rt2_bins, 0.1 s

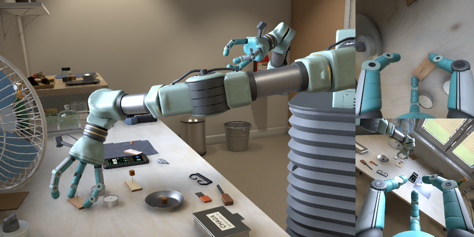R 431 18 315, 51 81 -29, 85 -53 1, 37, tips 0 -27 147, 23 13 146, -23 13 146. L 647 572 28, 15 48 -87, 71 -66 -24, 69, tips 0 42 146, 37 -21 146, -37 -21 146. Camera 17 1154 407, 47 -85 -23, -88 -47 -4

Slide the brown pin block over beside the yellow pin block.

0 128 128 128 128 128 128 188 128 128 128 128 128 128 128 128 128 127 128 130 128 128 128 127 128 128 128 128 128 128 128 128 128
